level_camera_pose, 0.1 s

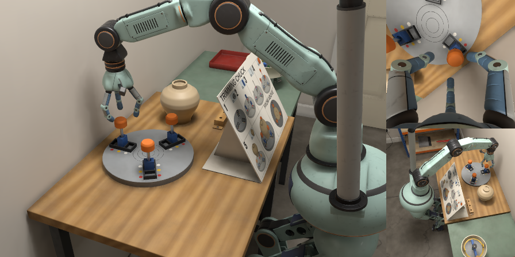R -226 614 1090, 4 100 0, -98 3 19, 71, tips 0 -44 147, 38 22 147, -38 22 147. Base. Camera 766, 0 53 85, 100 0 0
R443654522504600500402503519071t500500500i500500500m500500500 B500500500

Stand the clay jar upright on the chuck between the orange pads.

R451647531503600501402503519072i501500500m499500500
